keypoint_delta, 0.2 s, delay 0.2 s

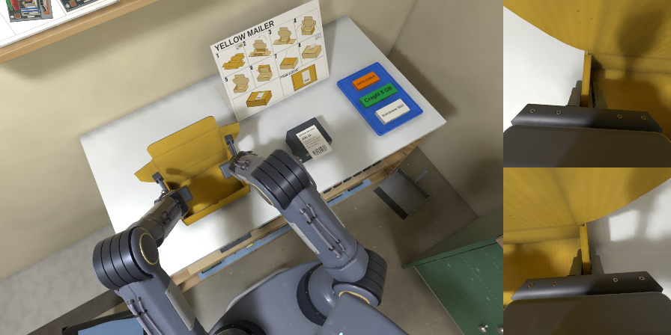R -100 1053 472, -22 88 43, 88 -2 48, 12. L -300 1053 354, -25 87 42, 87 2 49, 18. Base. Camera 1078, -3 92 40, 100 3 0

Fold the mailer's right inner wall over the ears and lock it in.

R497508494516500514507496510 L499503502493499499501499503 B500500500
